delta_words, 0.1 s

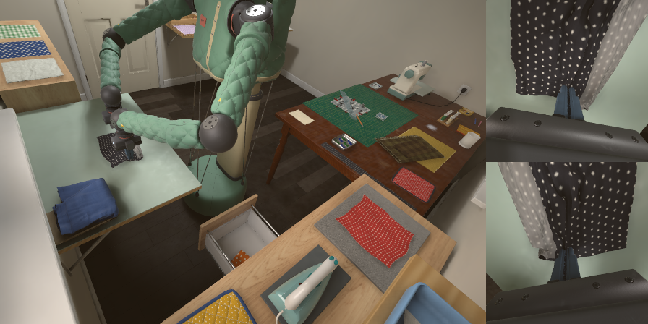R -502 850 1006, 0 100 1, -82 0 -57, 2. L -395 850 837, 0 100 0, 78 0 63, 2. Base. Camera 1663, 11 69 72, 99 -16 0

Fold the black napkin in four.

R down 3 open 1 L down 2 tipaway 0 open 1 B500500500
